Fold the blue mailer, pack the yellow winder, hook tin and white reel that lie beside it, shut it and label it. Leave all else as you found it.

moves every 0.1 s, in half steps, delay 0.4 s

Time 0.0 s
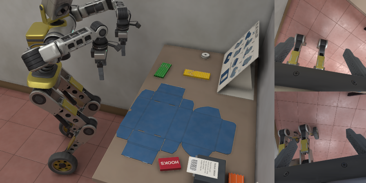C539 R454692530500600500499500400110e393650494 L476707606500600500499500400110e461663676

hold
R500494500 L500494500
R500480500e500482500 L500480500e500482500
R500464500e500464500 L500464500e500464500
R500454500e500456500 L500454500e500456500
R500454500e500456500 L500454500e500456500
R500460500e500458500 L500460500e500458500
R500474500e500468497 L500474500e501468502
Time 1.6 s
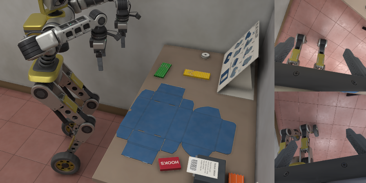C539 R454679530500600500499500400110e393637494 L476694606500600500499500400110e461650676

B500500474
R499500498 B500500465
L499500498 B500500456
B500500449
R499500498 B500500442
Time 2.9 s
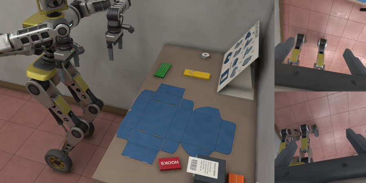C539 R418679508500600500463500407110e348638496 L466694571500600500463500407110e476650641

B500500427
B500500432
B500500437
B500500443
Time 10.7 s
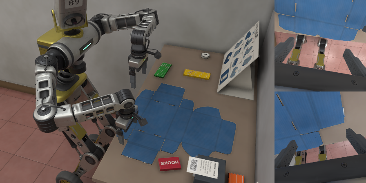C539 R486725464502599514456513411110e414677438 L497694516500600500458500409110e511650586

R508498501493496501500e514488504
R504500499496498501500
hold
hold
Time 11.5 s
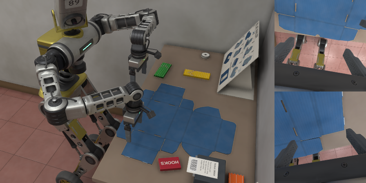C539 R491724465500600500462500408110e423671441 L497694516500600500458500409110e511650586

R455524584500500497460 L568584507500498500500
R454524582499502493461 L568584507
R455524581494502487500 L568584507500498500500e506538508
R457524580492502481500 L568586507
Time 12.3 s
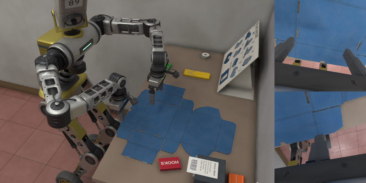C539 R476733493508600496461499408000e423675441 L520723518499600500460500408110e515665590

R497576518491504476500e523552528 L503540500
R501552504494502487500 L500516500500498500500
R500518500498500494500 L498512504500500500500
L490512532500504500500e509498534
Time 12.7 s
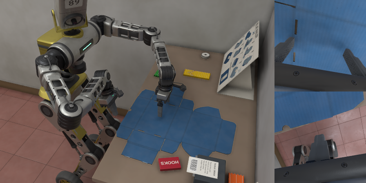C539 R467741509526596488458500409000e432681445 L528743519499600500461500408110e515676589

L481510559500510500500e517492561
L484510550501508502500
L491512520
L498520501
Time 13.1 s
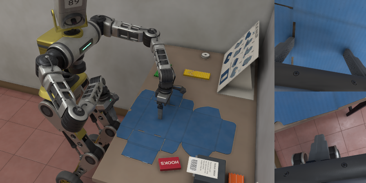C539 R467750510534593484457500410000e435689449 L528745519501600500460500408109e514678589

L500528497
L500530497
L500530497
hold
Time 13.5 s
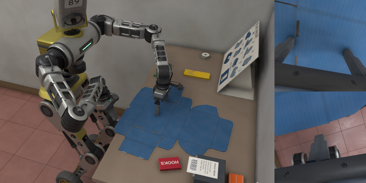C539 R467750510534593484457500410000e435689449 L526745526501600500456500410110e517677597

hold
hold
hold
R506502495
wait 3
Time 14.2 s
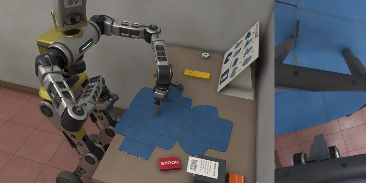C539 R467750510535592484457500410000e434689449 L526745526500600500456500410110e516677596

R520500484501498502500
R536496471501496502500
R528482477500496500500
R515464490
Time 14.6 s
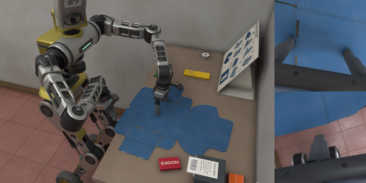C539 R467750510535592484457500410000e434689448 L526745526500600500456500410110e516677596

R521448491
R534440488
R550442482
R562452478
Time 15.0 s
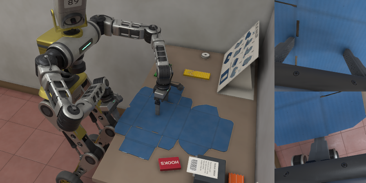C539 R472747505534593485459500409000e432685446 L526745526500600500457500410110e516677596

R567468474
R565484472
R562500472
R561512473
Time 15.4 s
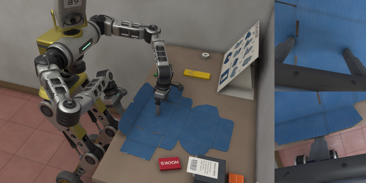C539 R478735502534593485459500409000e432678445 L527745525501600500457500410109e516677596

R553526477
R544534482
R533538486
R522536489
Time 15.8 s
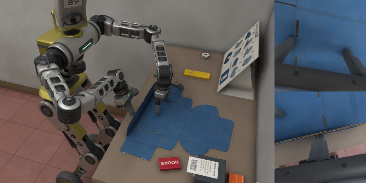C539 R491732497534593485459500409000e433674445 L527745525501600500457500410109e516677596

R515528493
R508522494503500503500 L496530501
R488498495510500510500
R462474492518498516500
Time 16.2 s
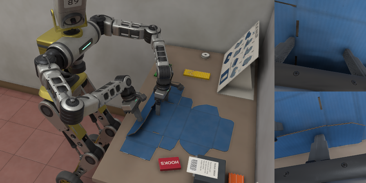C539 R498737494535592485459500409000e435677446 L527745525501600500457500410109e516677596

R436470488521498519500
R422478487522498521500
R425502484524498519500
R434524479522498518500
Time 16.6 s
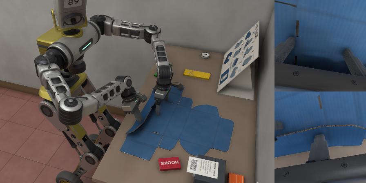C539 R497736493532594490460504409000e433677446 L527745525501600500457500410109e516677596

R454534476521498519500
R480532472522498518500
R513518471515498511500
R541502471
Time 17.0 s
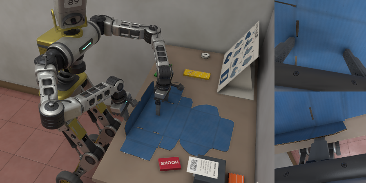C539 R481733490519598507460514409000e419675439 L527745525501600500457500410109e516677596

R560494479
R568492488
R569494508e563496520
R564498525e563496523
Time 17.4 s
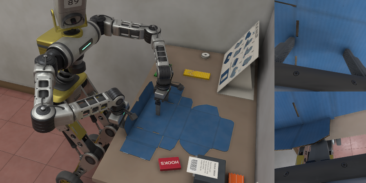C539 R478738485509598519460521411000e411677437 L527745525501600500457500410109e516677596

R553508542e560500526
R540518552
R524524558
R509528555
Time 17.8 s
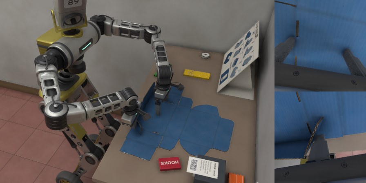C539 R492736484509598519460521411000e422677440 L527745525501600500457500410109e516677596

R494528546
R487524534
R490514519
hold
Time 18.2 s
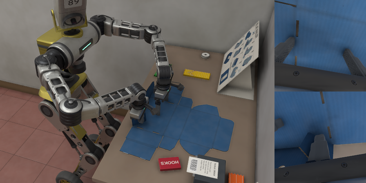C539 R499739496509598519460521411000e434678446 L527745525501600500457500410109e516677596

R502504499
hold
hold
hold
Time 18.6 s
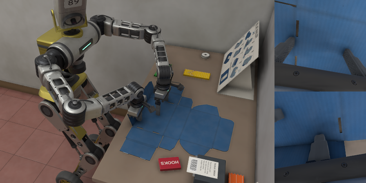C539 R497743502509598519460521411000e436680448 L527745525501600500457500410109e516677596

hold
hold
hold
R500504500
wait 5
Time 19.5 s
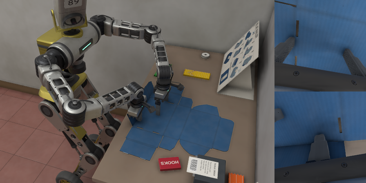C539 R497743502509598519460521411000e436680448 L527745525501600500457500410109e516677596

R529500466495500504500
R555496432491500505500
R565494421491500505500
R562498421491498505500
